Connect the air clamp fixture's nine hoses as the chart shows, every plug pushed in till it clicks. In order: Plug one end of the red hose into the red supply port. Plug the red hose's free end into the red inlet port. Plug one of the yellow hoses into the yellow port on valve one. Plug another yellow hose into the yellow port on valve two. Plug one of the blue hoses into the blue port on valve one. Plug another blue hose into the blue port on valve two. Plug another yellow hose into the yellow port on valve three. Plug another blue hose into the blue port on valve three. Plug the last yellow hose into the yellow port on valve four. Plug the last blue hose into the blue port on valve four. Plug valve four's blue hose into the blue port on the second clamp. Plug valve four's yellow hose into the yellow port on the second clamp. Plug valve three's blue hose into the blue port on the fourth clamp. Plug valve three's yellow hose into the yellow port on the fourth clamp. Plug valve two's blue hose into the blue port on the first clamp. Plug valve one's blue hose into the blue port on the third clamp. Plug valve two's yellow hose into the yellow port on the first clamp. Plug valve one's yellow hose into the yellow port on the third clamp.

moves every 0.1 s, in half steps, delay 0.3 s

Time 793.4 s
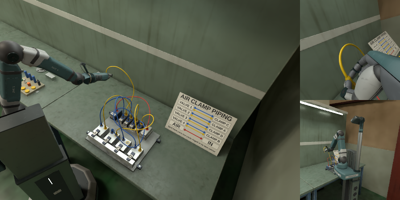C544 R445703510513550586599495488002t518534606i518557608m506545562e361619428

B435500500
B433500500
B433500501
B435500501
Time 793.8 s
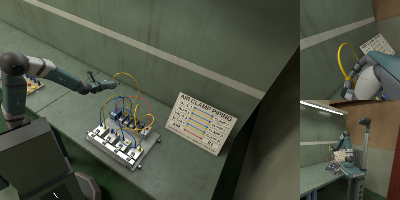C544 R460703489513550586599495488002t518534606i518557608m506545562e376619408

B438500501
B443500500
B449500500
B456500500
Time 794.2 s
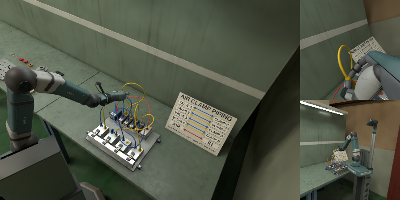C544 R477703466513550586599495488002t518534606i518557608m506545562e393619385

B465500501
B475500501
B486500500
hold
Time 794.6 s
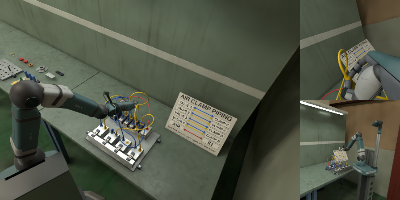C544 R490703449513550586599495488002t518534606i518557608m506545562e407619366

hold
hold
hold
hold
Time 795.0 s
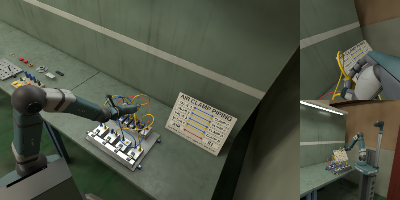C544 R493703445512550586599495489002t518534606i519557608m506545562e411619361

hold
hold
R482510489
R464524477500498500500
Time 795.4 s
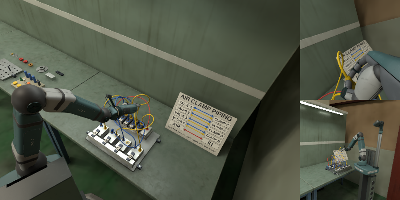C544 R493703445513550586599495489002t518534606i519557608m506545562e411619361

R452544468496498500500
R451562463491496501500
R470580464487498501500
R491594468482498501500
